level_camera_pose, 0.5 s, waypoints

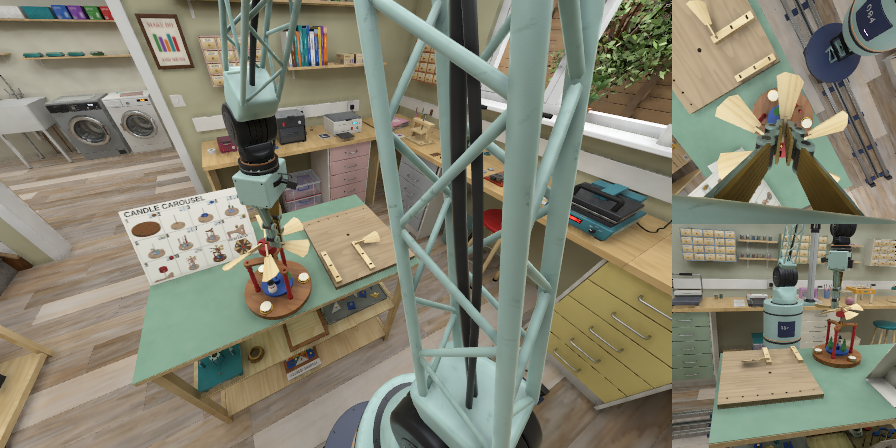R -183 481 488, -2 100 0, -21 0 -98, 5. Base. Camera 759, 0 65 76, 100 0 0
R454620372498600500479500402005 B500500500

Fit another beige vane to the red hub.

R455621372496600501479500402000
